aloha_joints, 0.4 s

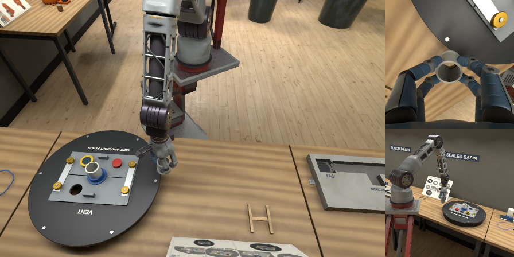R joints 44 44 112 1 23 127, 549 -355 138, 1 0 -100, -99 -15 -1, 26, tips 20 -21 145, 18 21 146, -18 20 146, -18 -22 146. Torso joints 564. Base. Camera 968 -509 836, -55 36 -75, 52 85 3
[0.769, 0.777, 1.961, 0.017, 0.400, 2.211, 0.20, 0.020, -0.021, 0.145, 0.018, 0.021, 0.146, -0.018, 0.020, 0.146, -0.018, -0.022, 0.146, 0.564, 0.000, 0.000, 0.000]

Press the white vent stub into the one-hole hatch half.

[0.934, 0.774, 1.776, 0.002, 0.594, 2.219, 0.08, 0.019, 0.006, 0.132, 0.018, -0.020, 0.123, -0.018, -0.019, 0.123, -0.018, 0.020, 0.122, 0.564, 0.000, 0.000, 0.000]
